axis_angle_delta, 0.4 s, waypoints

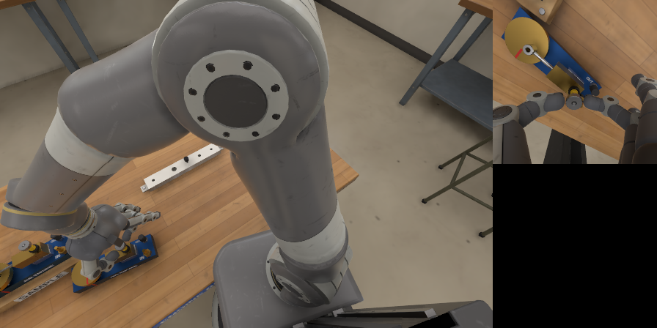R 237 395 95, 0 0 -100, 78 -63 0, 26, tips 0 -27 157, 30 95 176, 0 23 160, -30 103 173. Base. Camera 6 137 719, 51 -15 -85, -28 -96 0

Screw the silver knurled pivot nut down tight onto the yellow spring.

position: 0.0 0.0 0.0; rotation: 0.00 0.00 1.00 47.8; gripper: 2.8; thumb: 0.0 0.0 0.1; index: 0.0 2.3 -1.3; middle: 0.0 0.1 0.0; ring: 0.0 1.4 -1.0
base: 0.0 0.0 0.0
